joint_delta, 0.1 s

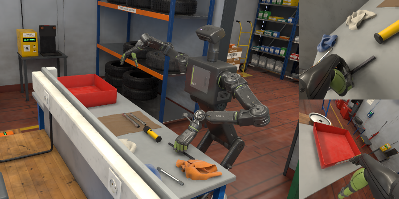R joints 68 105 -42 122 -106 95 -114, 324 -509 1135, 1 0 -100, 65 -76 0, 96, tips 15 -12 123, 21 106 124, 4 106 125, -13 107 122, -28 104 102. L joints 62 69 -90 127 29 -63 79, 415 263 850, 0 0 -100, -100 -8 1, 1, tips 18 -33 106, 19 -55 107, 7 -44 67, -10 -41 60, -21 -41 54. Torso joints 430. Base. Camera 1355 1311 1670, -52 -77 -36, -84 53 8

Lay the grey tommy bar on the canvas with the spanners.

L510507508510515491492499t500497499i501506498m500500500r500500500l500500500
